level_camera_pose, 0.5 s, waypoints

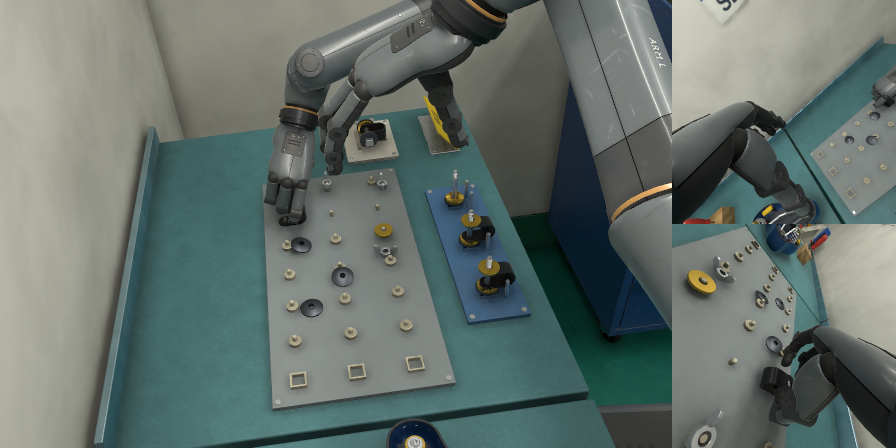R -138 727 861, -28 96 -4, -11 -8 -99, 16, tips 17 23 107, 26 69 109, 6 44 75, -13 40 66. L 26 385 551, 0 100 0, 100 0 -1, 96, tips 17 13 122, 29 -106 123, 6 -107 125, -18 -107 121. Camera 753, -6 66 75, 100 8 0
R465682465472596496489492401016t500500500i500500500m500500500r500500500 L507596388500600500600500499096t500500500i500500500m500500500r500500500

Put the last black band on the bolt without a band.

R465682465473596495489492401009t500505500i500494500m500501501
